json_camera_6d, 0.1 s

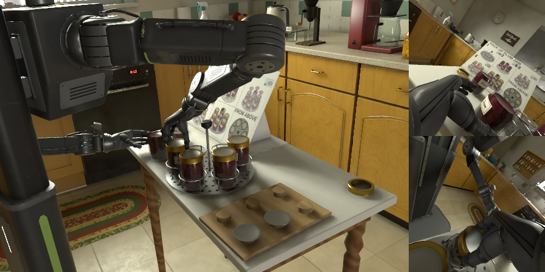R -82 23 1052, 3 92 38, -90 -14 42, 61, tips 13 5 106, 18 79 107, 3 78 105, -11 76 102, -23 78 90. L -205 16 1223, 96 20 -20, -27 39 -88, 81, tips 13 10 103, 18 -89 104, 3 -90 105, -11 -90 102, -24 -88 86. Base. Camera 532, -7 -92 -39
{"right": {"position": [-0.082, 0.023, 1.052], "rotation": [-0.444, 0.353, -0.823, -0.895, -0.140, 0.423], "gripper": 0.061, "thumb": [0.013, 0.005, 0.106], "index": [0.018, 0.079, 0.107], "middle": [0.003, 0.078, 0.105], "ring": [-0.011, 0.076, 0.102], "little": [-0.023, 0.078, 0.090]}, "left": {"position": [-0.205, 0.016, 1.223], "rotation": [0.100, -0.896, -0.432, -0.266, 0.394, -0.880], "gripper": 0.081, "thumb": [0.013, 0.010, 0.103], "index": [0.018, -0.089, 0.104], "middle": [0.003, -0.090, 0.105], "ring": [-0.011, -0.090, 0.102], "little": [-0.024, -0.088, 0.086]}, "base": [0.000, 0.000, 0.000]}

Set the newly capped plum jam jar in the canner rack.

{"right": {"position": [-0.082, 0.021, 1.052], "rotation": [-0.444, 0.353, -0.824, -0.895, -0.137, 0.424], "gripper": 0.062, "thumb": [0.013, 0.004, 0.106], "index": [0.018, 0.080, 0.107], "middle": [0.003, 0.079, 0.105], "ring": [-0.011, 0.077, 0.102], "little": [-0.023, 0.079, 0.090]}, "left": {"position": [-0.176, 0.018, 1.211], "rotation": [0.101, -0.896, -0.433, -0.275, 0.393, -0.877], "gripper": 0.081, "thumb": [0.013, 0.010, 0.103], "index": [0.018, -0.089, 0.104], "middle": [0.003, -0.090, 0.105], "ring": [-0.011, -0.090, 0.102], "little": [-0.024, -0.088, 0.085]}, "base": [0.000, 0.000, 0.000]}
